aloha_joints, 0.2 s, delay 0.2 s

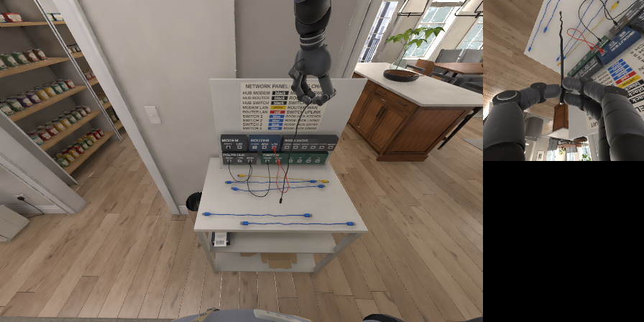R joints 152 24 -134 115 -76 28 129, 690 -250 590, 20 -33 -92, 85 52 0, 2, tips 0 -15 160, 15 7 161, -15 12 161. Torso joints 849. Base. Head 0 42. Camera 139 -6 812, 74 0 -67, 0 -100 0
[2.653, 0.424, -2.337, 2.014, -1.326, 0.492, 2.254, 0.01, 0.000, -0.015, 0.160, 0.015, 0.007, 0.161, -0.015, 0.012, 0.161, 0.849, 0.000, 0.000, 0.000, 0.000, 0.734]

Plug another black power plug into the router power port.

[2.628, 0.330, -2.235, 2.019, -1.275, 0.519, 2.283, 0.00, 0.000, 0.006, 0.145, 0.015, -0.010, 0.149, -0.015, -0.007, 0.149, 0.850, 0.000, 0.000, 0.000, 0.002, 0.733]
